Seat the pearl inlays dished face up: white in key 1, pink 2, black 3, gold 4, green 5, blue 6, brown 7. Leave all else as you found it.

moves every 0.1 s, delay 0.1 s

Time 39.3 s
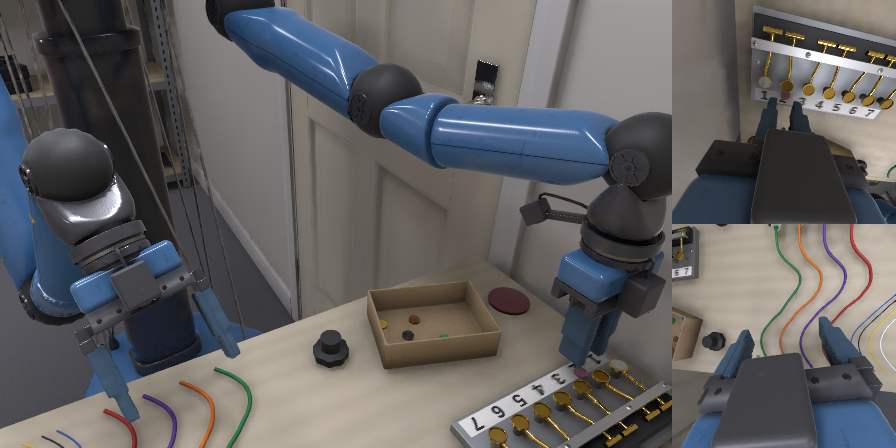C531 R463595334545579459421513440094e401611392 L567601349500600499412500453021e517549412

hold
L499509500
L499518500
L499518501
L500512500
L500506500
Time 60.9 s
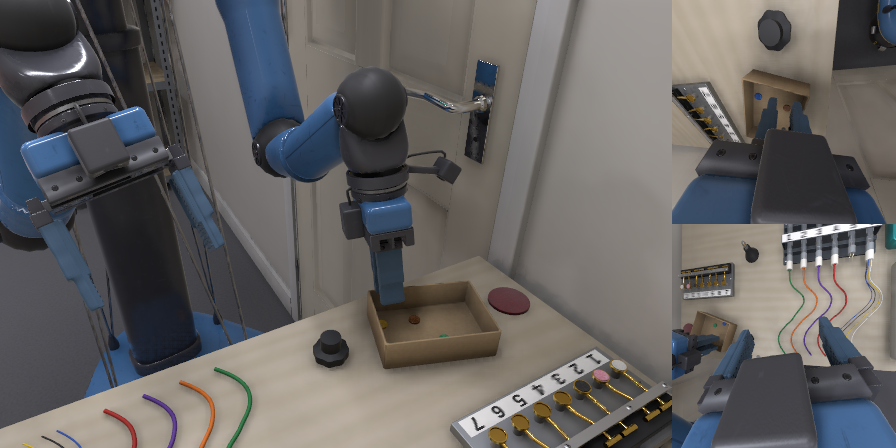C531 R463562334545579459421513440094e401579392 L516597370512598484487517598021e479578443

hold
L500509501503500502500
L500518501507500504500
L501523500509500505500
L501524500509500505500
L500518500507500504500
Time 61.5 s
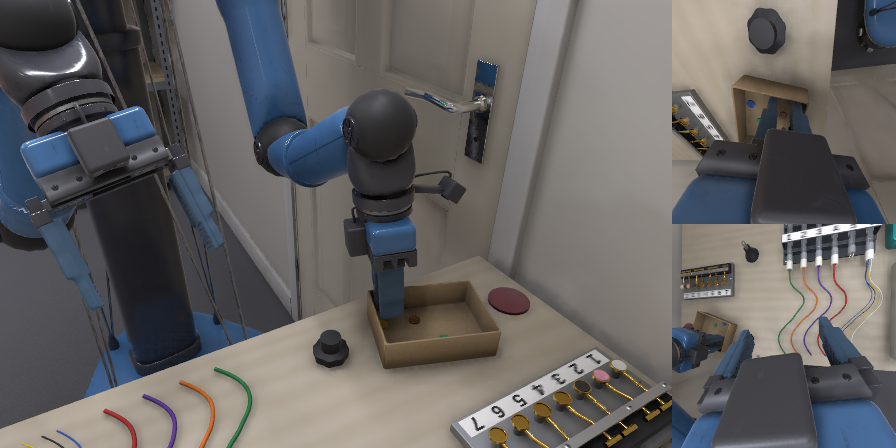C531 R463562335545579459421513440094e401579392 L516604370507600493486508599021e480576441

L500510500504500502500
L500504500
hold
hold
hold
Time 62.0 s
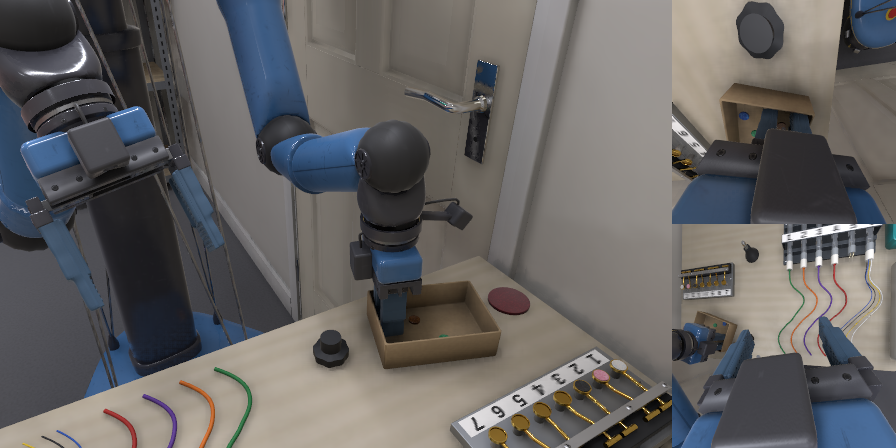C531 R463562335545579459421513440094e401579392 L516609370504600500486500599021e481575438

L500501501500500500490
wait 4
L500501500
hold
hold
L500490500496500498500
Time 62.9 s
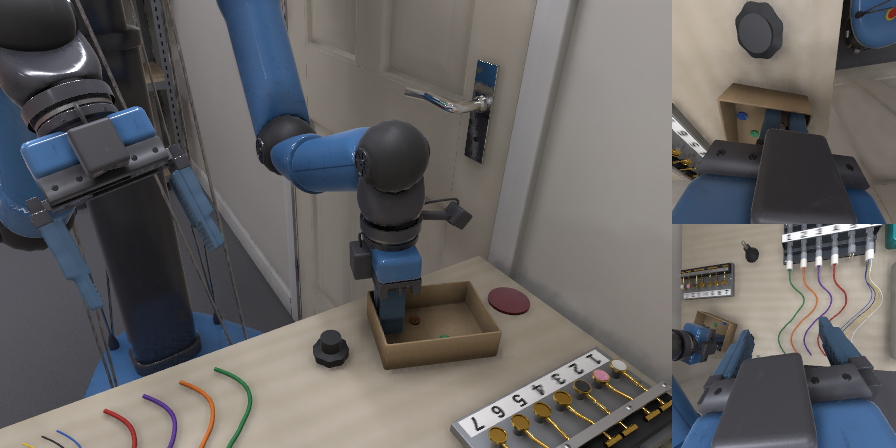C531 R463562335545579459421513440094e401579392 L516609371504600500486500599014e481575439

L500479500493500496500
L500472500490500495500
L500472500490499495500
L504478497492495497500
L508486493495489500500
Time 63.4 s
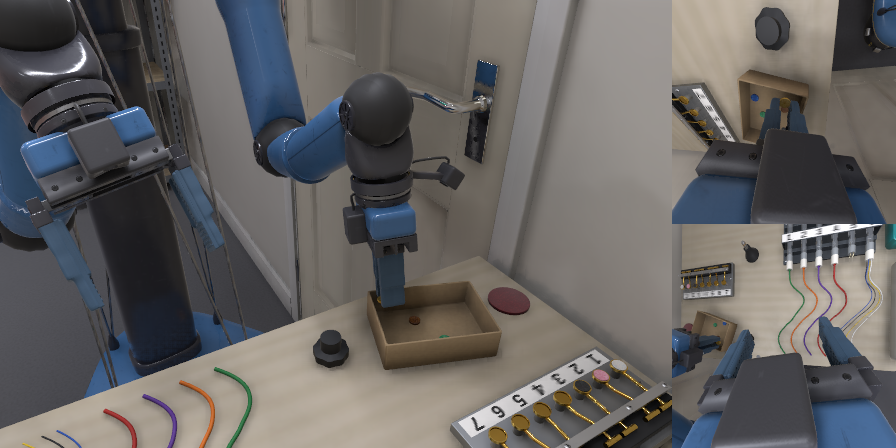C531 R463562335545579459421513440094e401579392 L517597370511598485485516597014e479577442

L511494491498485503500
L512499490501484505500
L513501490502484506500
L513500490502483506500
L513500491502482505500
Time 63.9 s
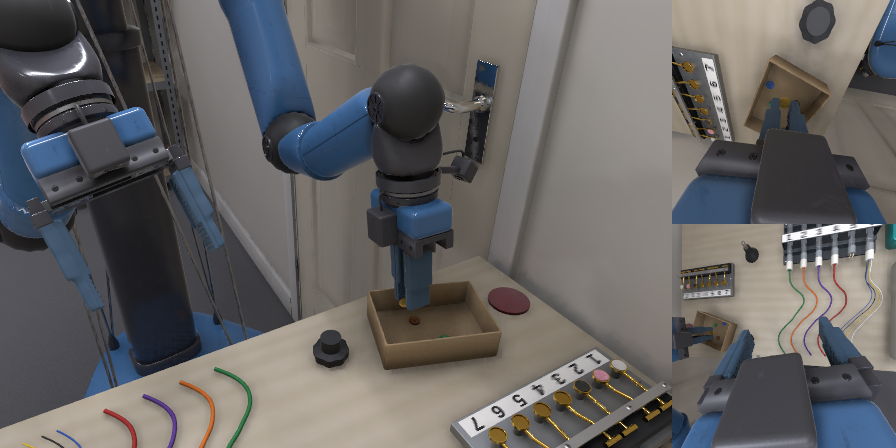C531 R463562334545579459421513440094e401579392 L523595365507599488456514589014e484573436

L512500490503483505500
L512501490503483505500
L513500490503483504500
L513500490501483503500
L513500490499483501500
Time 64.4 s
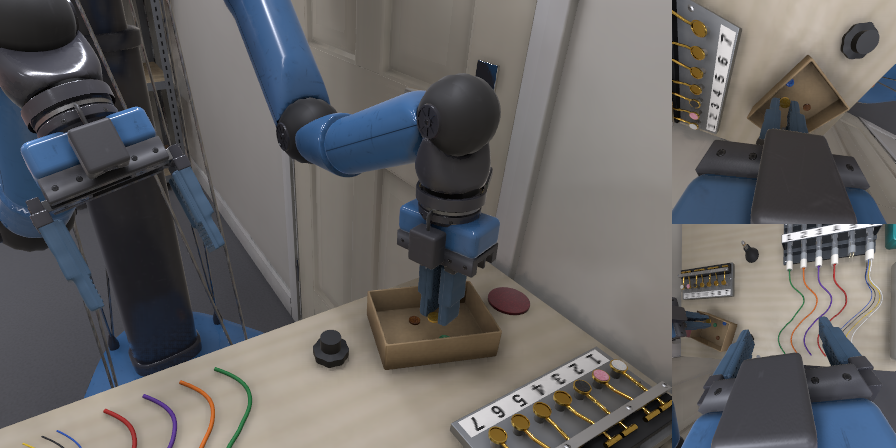C531 R463562334545579459421513440094e401579392 L530596359501600495429504570014e491565428

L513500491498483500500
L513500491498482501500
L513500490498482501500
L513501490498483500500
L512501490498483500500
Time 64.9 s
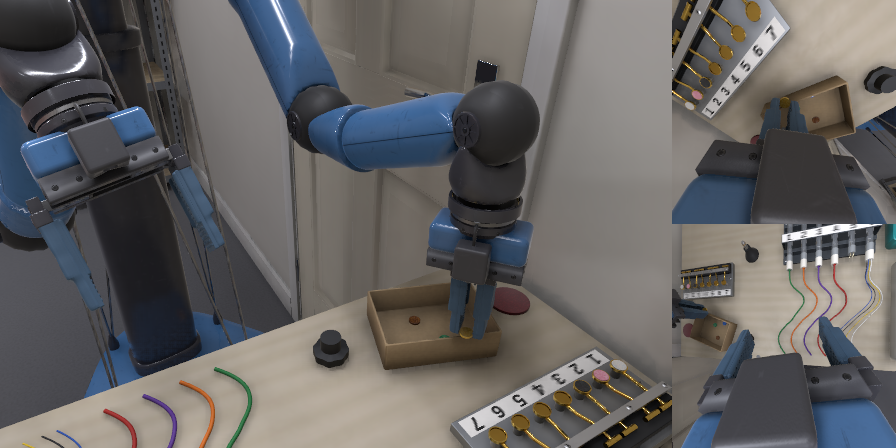C531 R463562335545579459421513440094e401579392 L537596354502600493409504542014e495559424

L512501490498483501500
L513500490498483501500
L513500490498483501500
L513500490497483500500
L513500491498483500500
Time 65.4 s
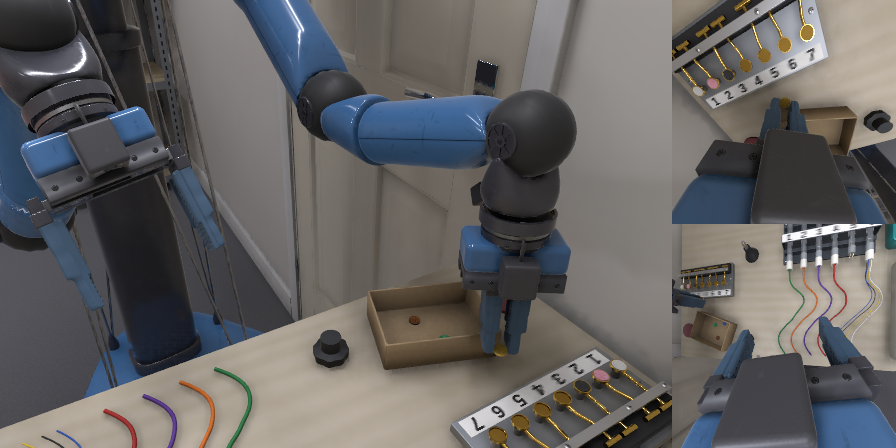C531 R463562335545579459421513440094e401579392 L544597348503599490401504510014e499553420

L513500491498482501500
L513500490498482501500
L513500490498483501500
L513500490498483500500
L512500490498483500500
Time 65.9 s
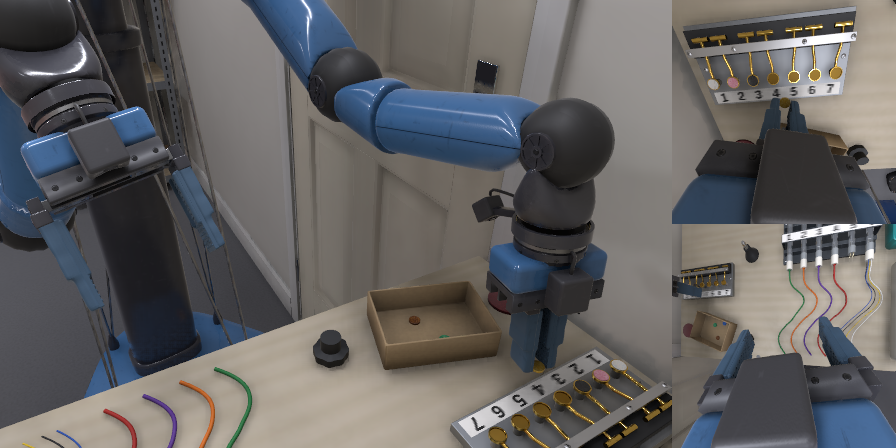C531 R463562335545579459421513440094e401579392 L551597342505599488403502476014e504545416

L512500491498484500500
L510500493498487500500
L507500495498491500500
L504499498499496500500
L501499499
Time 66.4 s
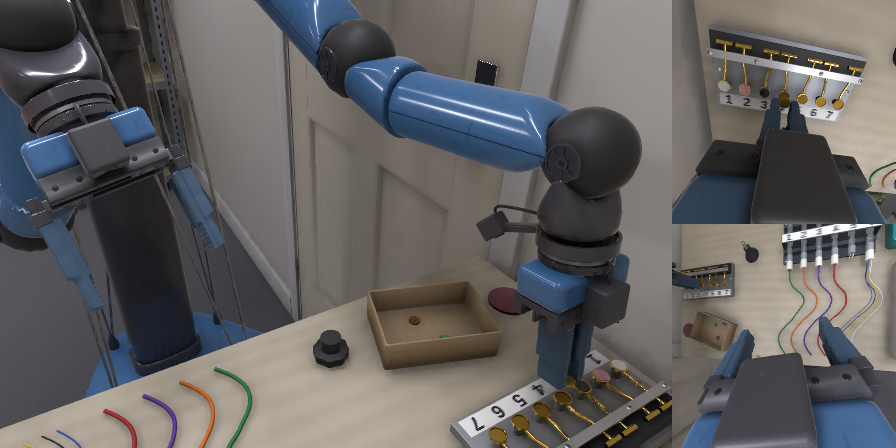C531 R463562334545579459421513440094e401579392 L556598338507599486411500454014e507535412

hold
hold
hold
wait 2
L491501508504500502500
L481504516508500505500
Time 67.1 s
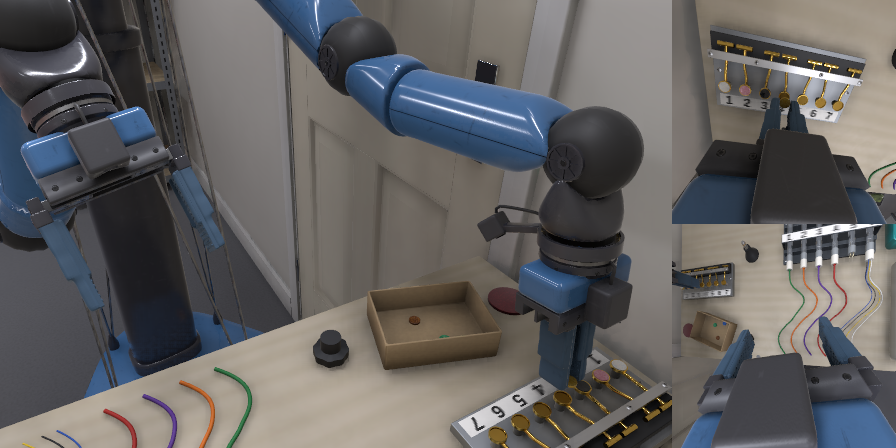C531 R463562335545579459421513440094e401579392 L556598339507599487411500454014e507535412

L474509521510500506500
L473514522511500506500
L481522515508500504500
L493525506
L499519501
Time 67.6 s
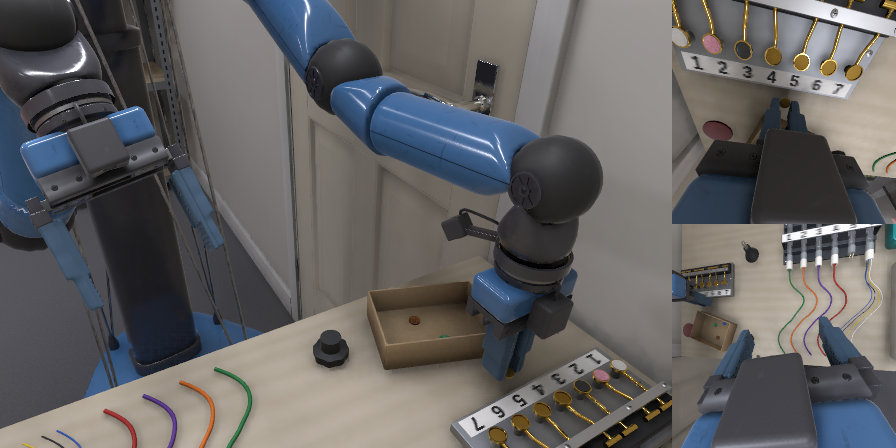C531 R463562335545579459421513440094e401579392 L545606348499600503411500454014e503542414

L500510500
L500504500
hold
hold
hold
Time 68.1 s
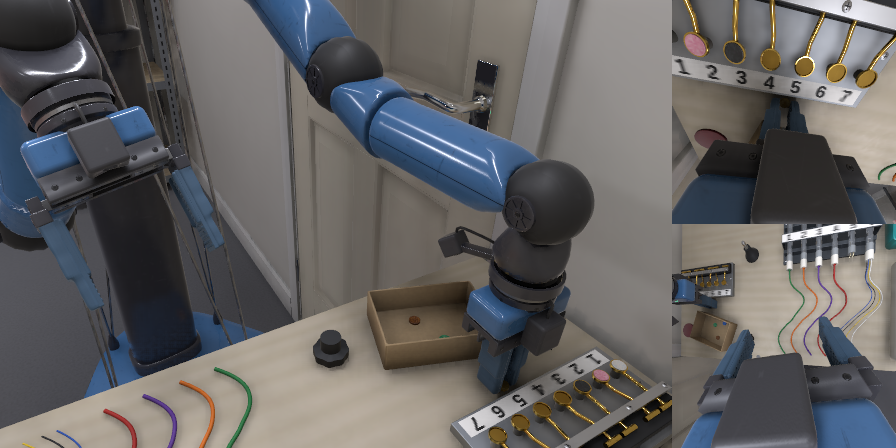C531 R463562335545579459421513440094e401579392 L545610348499600503411500454014e503541413

L500501500502500501500
L500499500503500502500
L500490499500500501500
L502479498497500499500
L505473496495500497500
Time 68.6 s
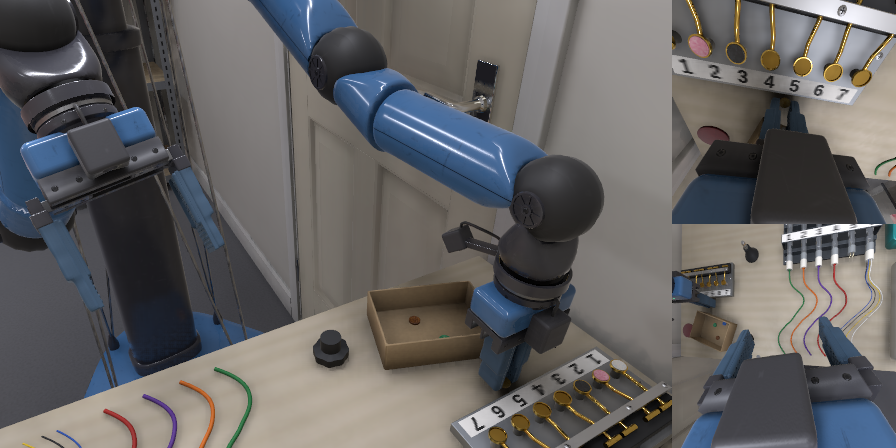C531 R463562334545579459421513440094e401579392 L545607348497600504411500454014e504538412

L510472492493499495500
L518482486491499495500
L524494482490500495500
L522499483491501495500
L515500488493500496500
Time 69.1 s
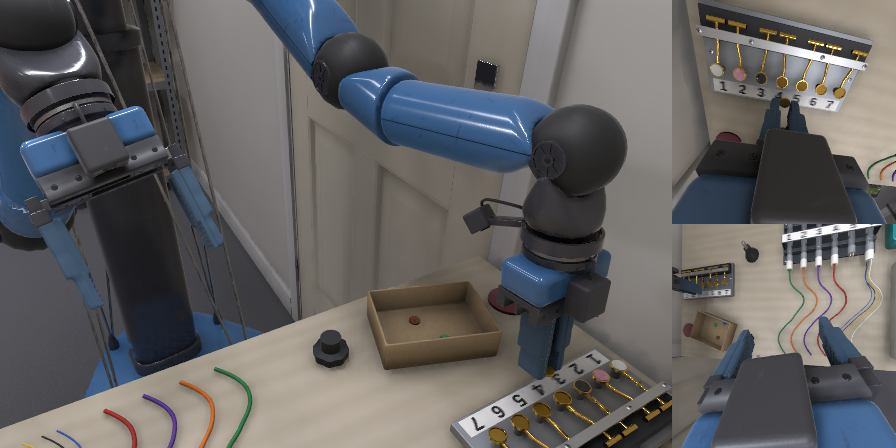C531 R463562335545579459421513440094e401579392 L553598341506599489412500453014e505540414

L508499494
L502498498
hold
hold
hold
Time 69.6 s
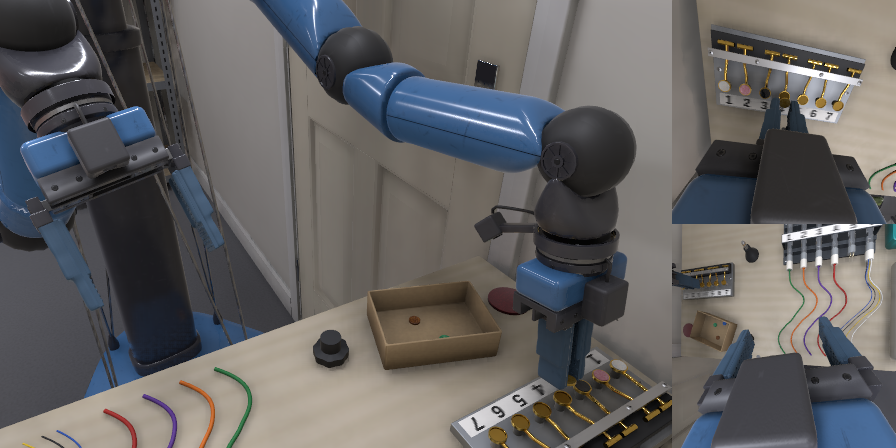C531 R463562335545579459421513440094e401579392 L556598338508598484412500453014e506538414

hold
hold
L500506500
L500511500
L500510500
L500508500
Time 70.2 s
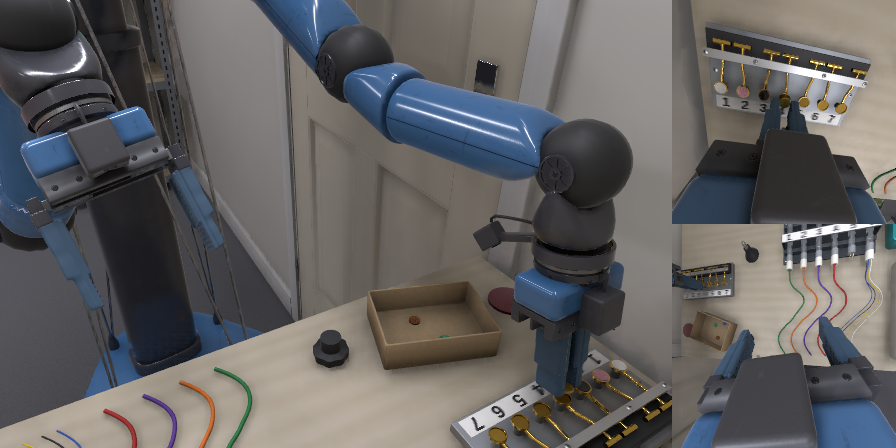C531 R463562335545579459421513440094e401579392 L556601338508598485412500453014e507537413

L500506500
L500504500
L500501501
L499501502
hold
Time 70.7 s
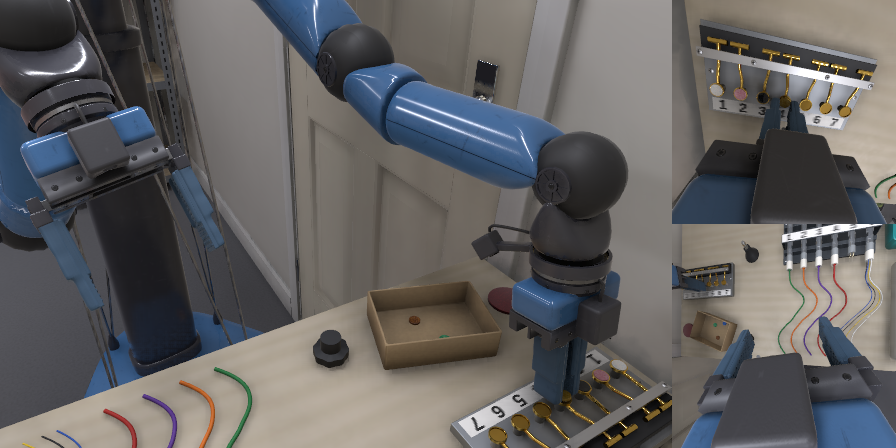C531 R463562335545579459421513440094e401579392 L556603338508598484412500453014e507537413

L499501502
hold
hold
L499501502501500500510
L499501502501500500507
hold
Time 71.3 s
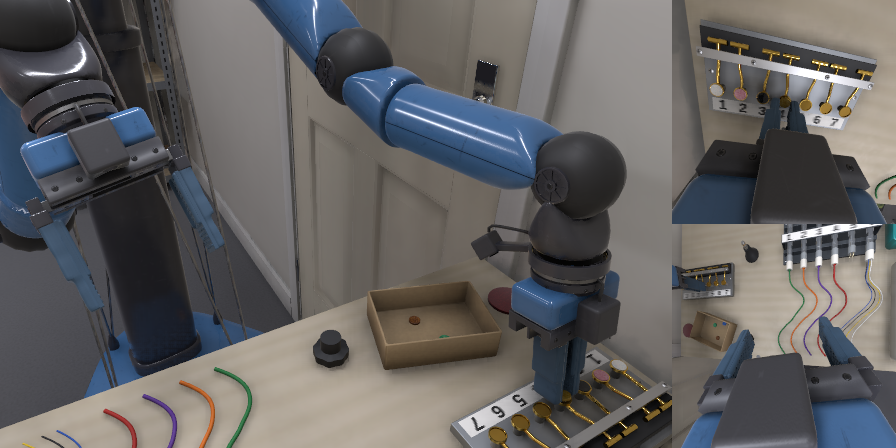C531 R463562334545579459421513440094e401579392 L556603338509598484412500453014e506538414

hold
hold
hold
hold
L500499500
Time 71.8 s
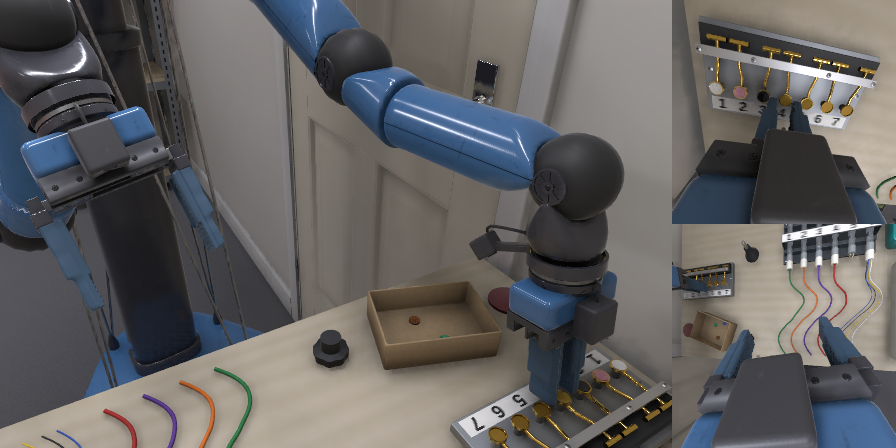C531 R463562335545579459421513440094e401579392 L556604339508598485412500453021e506538414

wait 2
L500495500
L499489501
L493483507501500501500
L485480515503501502500
L474488527506501503500
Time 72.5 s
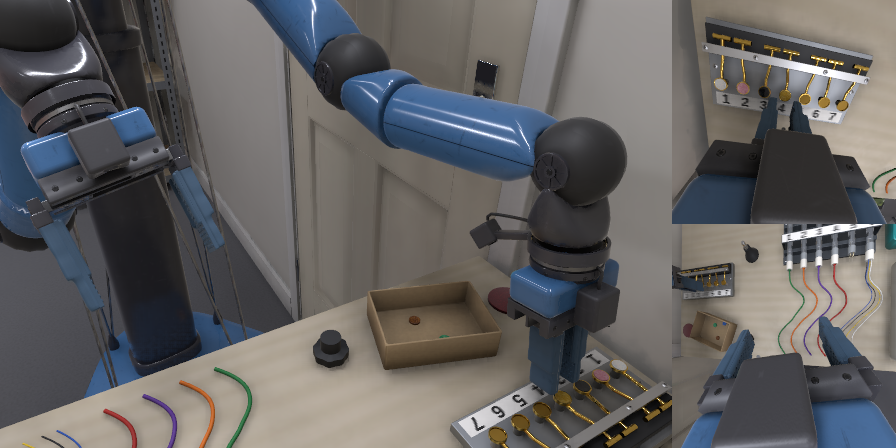C531 R463562334545579459421513440094e401579392 L555599340508599485412500453021e505541415

L465497537508501505500
L461502541509501505500
L463502539509502504500
L470502532503501501500
L479502522497501498500
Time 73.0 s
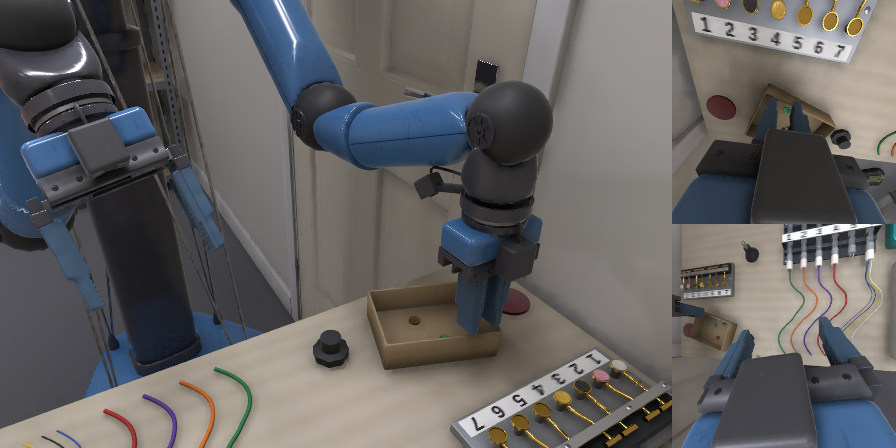C531 R463562335545579459421513440094e401579392 L538597359502600498410501456021e496560425

L489501512
hold
hold
hold
L499500500
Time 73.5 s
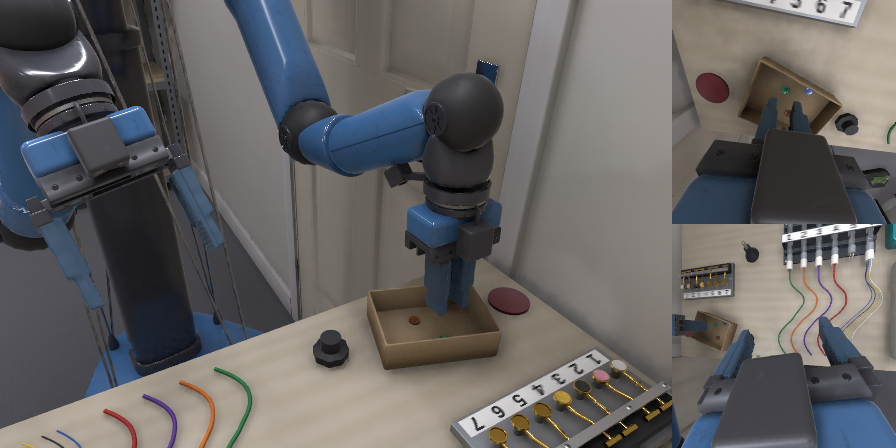C531 R463562335545579459421513440094e401579392 L533597365503600495410501456021e491567431

hold
hold
hold
hold
L500509500504500503500
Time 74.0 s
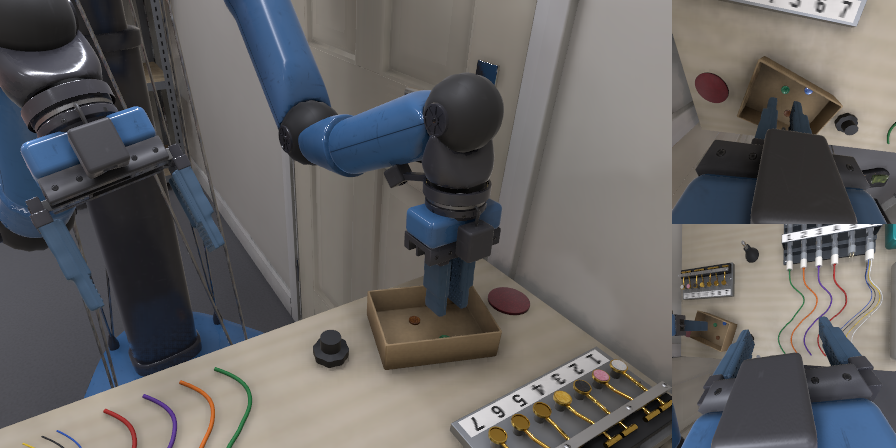C531 R463562335545579459421513440094e401579392 L532597365503600495410501456021e491567431

L500518500508500505500
L500523499506500504500
L499524499
L499518500
L499510501
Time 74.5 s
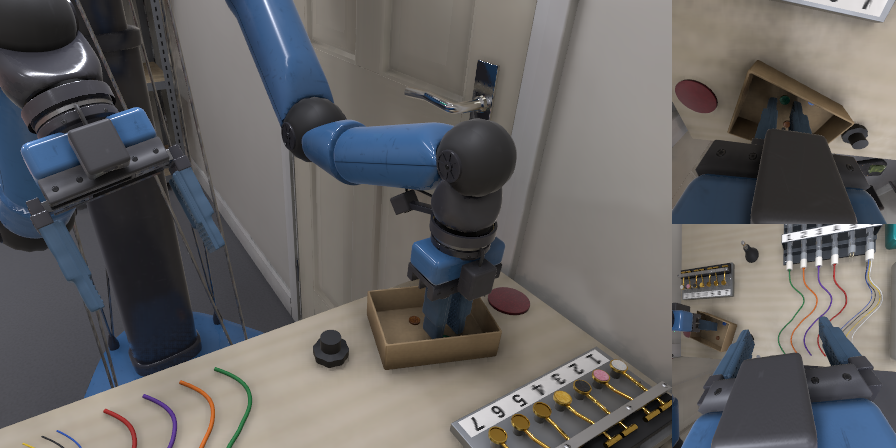C531 R463562334545579459421513440094e401579392 L532608365498600504410500456021e492565429

L500504500
hold
hold
L500500500500500500490
hold
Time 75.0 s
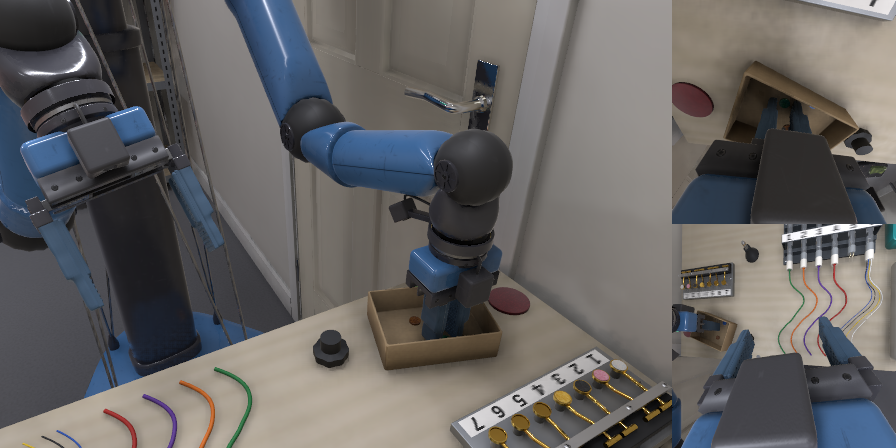C531 R463562335545579459421513440094e401579392 L532609365498600503410500456021e492565430

hold
hold
hold
hold
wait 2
L500490500
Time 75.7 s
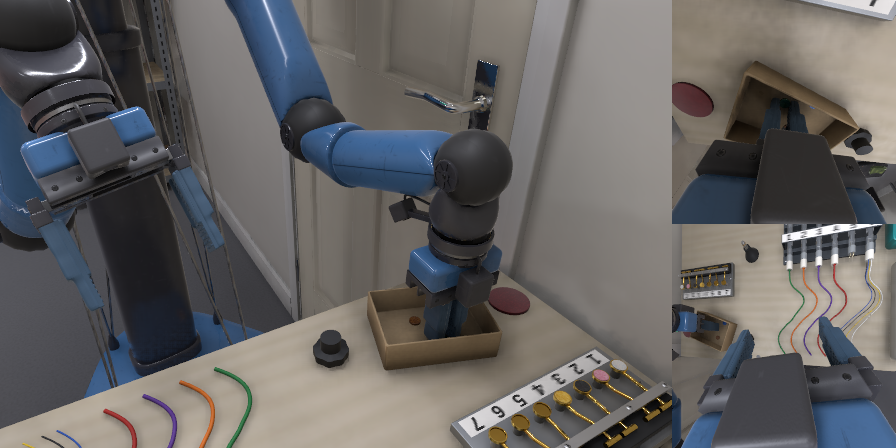C531 R463562335545579459421513440094e401579392 L532609365498600503410500456014e492566430

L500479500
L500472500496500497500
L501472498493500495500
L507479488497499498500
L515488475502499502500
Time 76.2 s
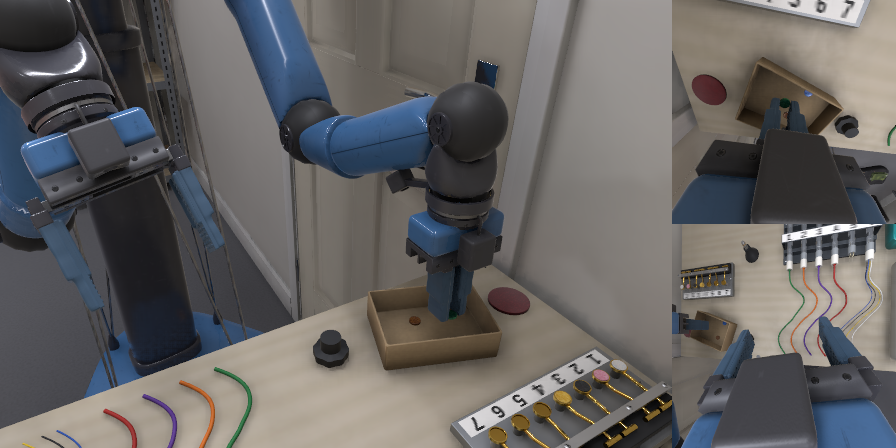C531 R463562335545579459421513440094e401579392 L533597364502600497410501456014e492566430

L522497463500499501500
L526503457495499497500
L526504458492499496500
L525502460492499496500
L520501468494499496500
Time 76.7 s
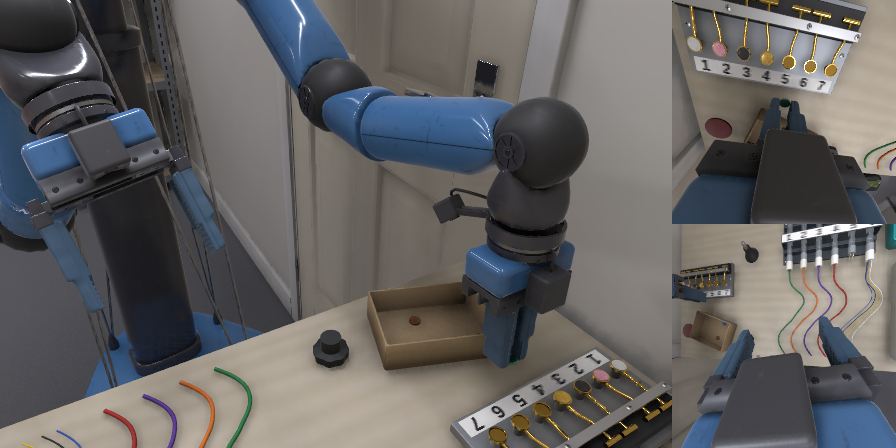C531 R463562334545579459421513440094e401579392 L545597343504600492411500454014e500548416

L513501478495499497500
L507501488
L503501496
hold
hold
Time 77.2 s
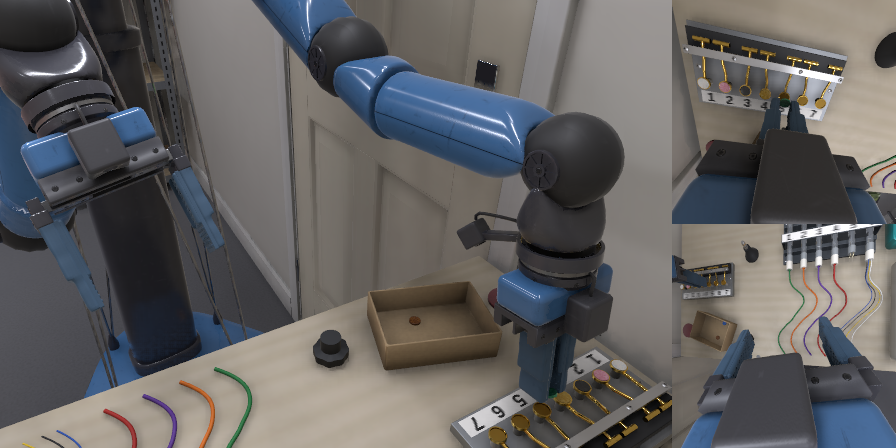C531 R463562334545579459421513440094e401579392 L550598334507599487412500453014e504534410

hold
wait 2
L499506501
L499512501501500500500
L500512501
L500507500
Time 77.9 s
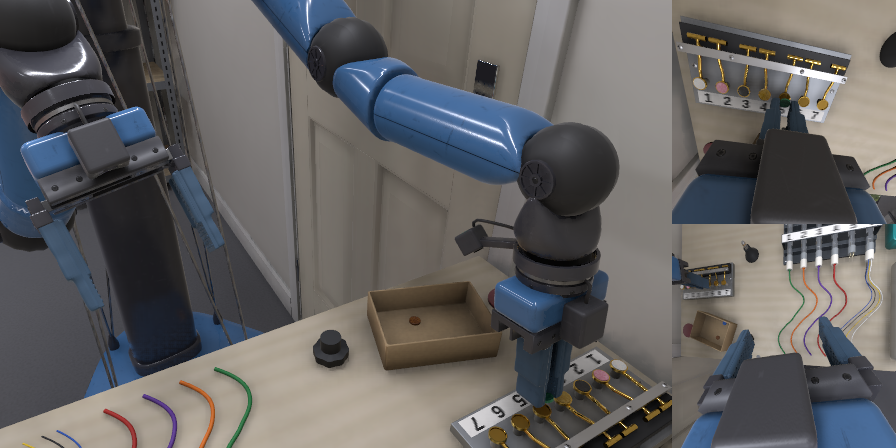C531 R463562335545579459421513440094e401579392 L550601335507599488412500453014e504534410

L500505500
L500504500
hold
L499501502
hold
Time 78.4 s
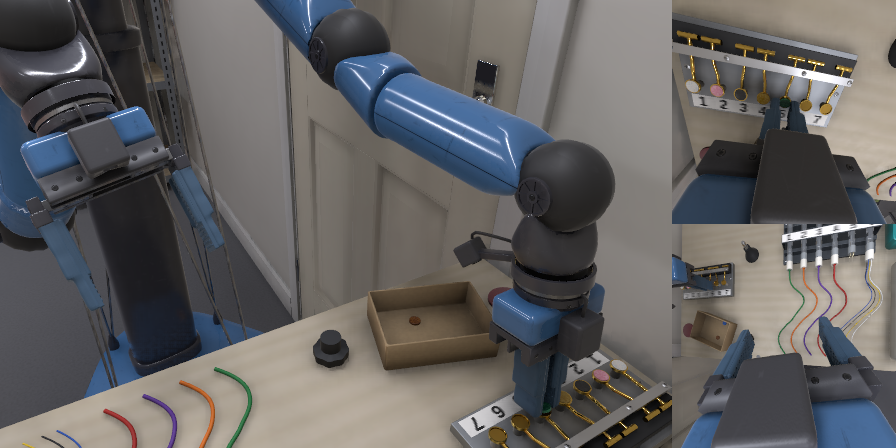C531 R463562335545579459421513440094e401579392 L550603335507599488412500453014e505532409

L499501502
hold
hold
L499501502501500501510
L499501502501500501507
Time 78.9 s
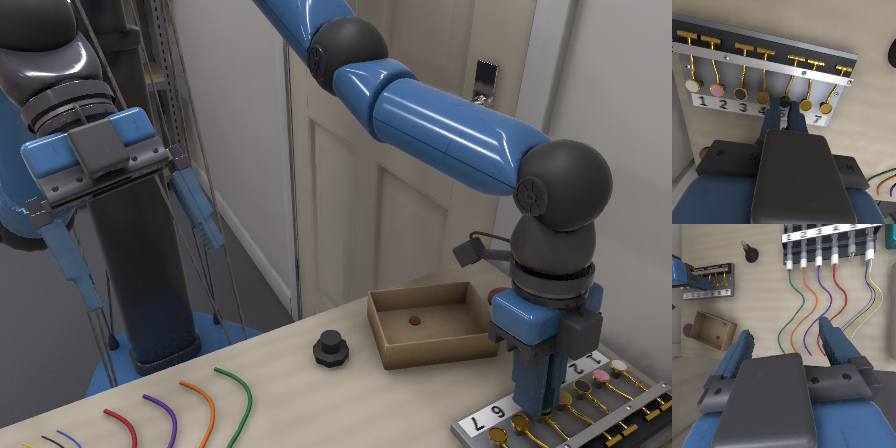C531 R463562334545579459421513440094e401579392 L550603335507599487412500453014e504534410

hold
hold
hold
hold
hold
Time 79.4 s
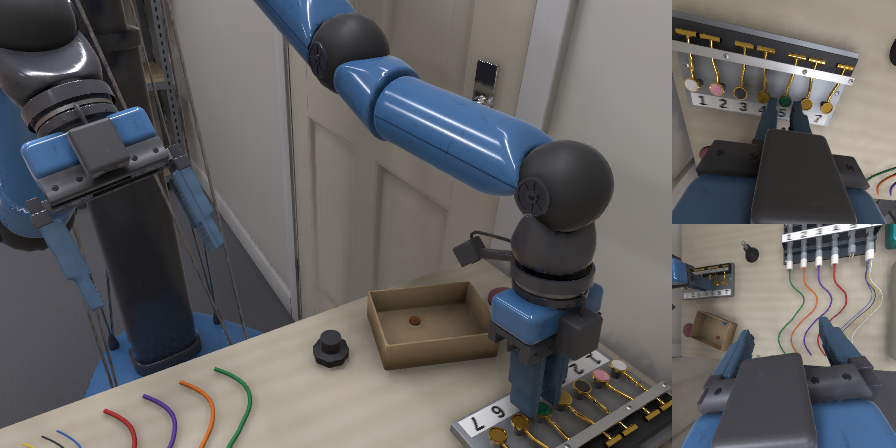C531 R463562335545579459421513440094e401579392 L550604335506599488412500453021e504533410

hold
L500495500
L499490501
L493483506501503500500
L484480514503506501500
L472487525505510502500
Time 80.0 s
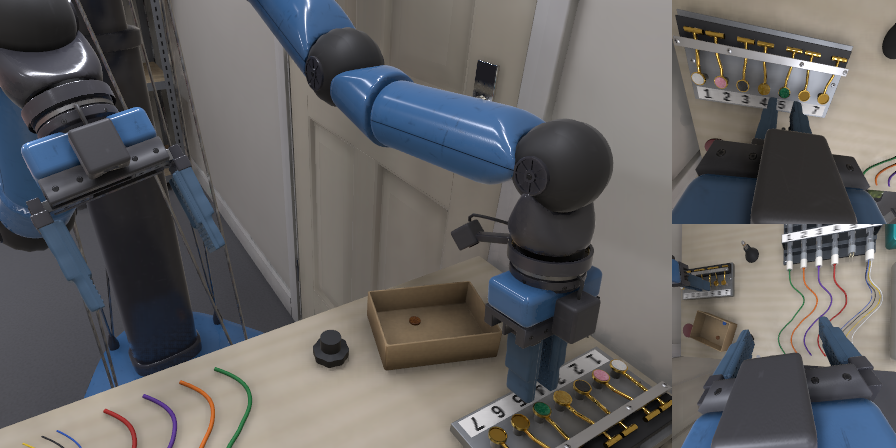C531 R463562334545579459421513440094e401579392 L547598337506599489410501456021e503538411

L463497534507514503500
L459502538508515503500
L461502536507515502500
L469502529503512500500
L479502520499508498500
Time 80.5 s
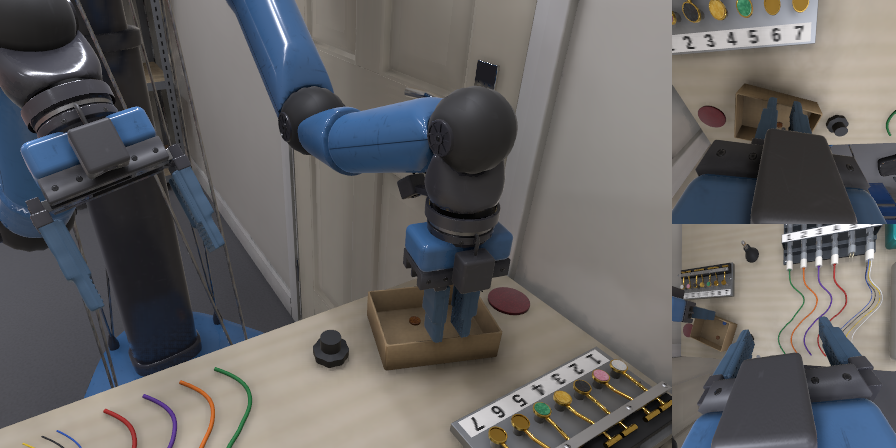C531 R463562335545579459421513440094e401579392 L528597355502600499402501480021e492559422

L488501511498505499500
hold
hold
hold
hold
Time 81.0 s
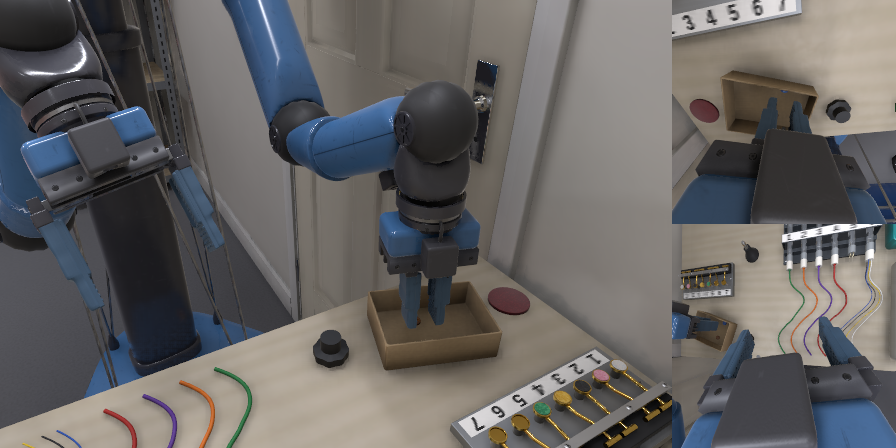C531 R463562335545579459421513440094e401579392 L524597359503600496401502486021e488566428

hold
hold
L500508500504500502500
L501518500507500503500
L501524499505500502500
L500525499
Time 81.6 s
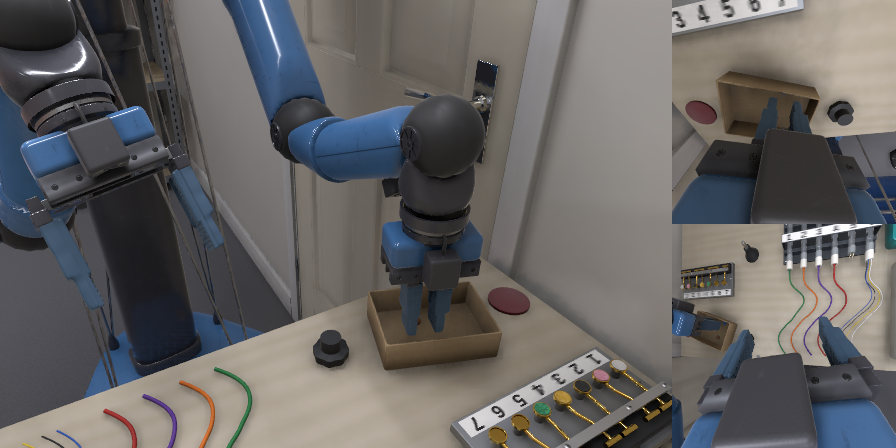C531 R463562335545579459421513440094e401579392 L524601359500600502401501486021e489564426

L500518500
L500510501
L500504501
hold
hold
